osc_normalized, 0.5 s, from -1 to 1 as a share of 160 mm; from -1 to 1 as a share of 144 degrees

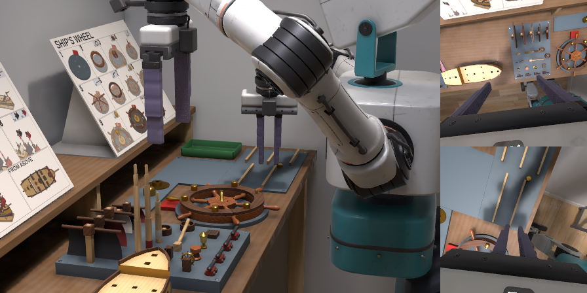R 323 -262 74, 2 -9 -100, -98 -17 0, 24. L 380 290 289, 0 0 -100, 0 -100 0, 128. Base. Camera 1 1392 584, 25 -93 -27, -97 -26 -1

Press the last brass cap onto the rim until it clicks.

[-0.001, -0.741, -0.019, 0.034, -0.007, -0.321, 0.63, 0.000, 0.000, 0.000, 0.000, 0.000, 0.000, -1.00, 0.000, 0.000, 0.000]
